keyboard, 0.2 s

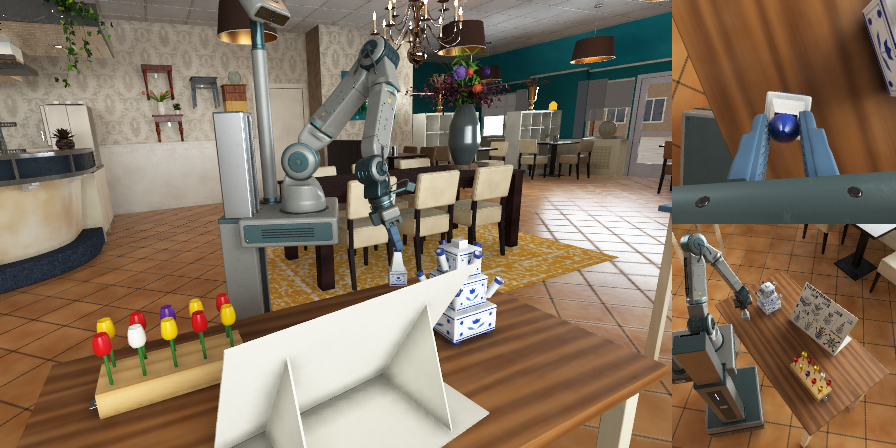R 160 319 1010, 32 95 5, 16 0 -99, 23. Base. Camera 487, -1 24 97, 100 4 0

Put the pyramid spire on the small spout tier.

> a4 r38 s24 e7 x8
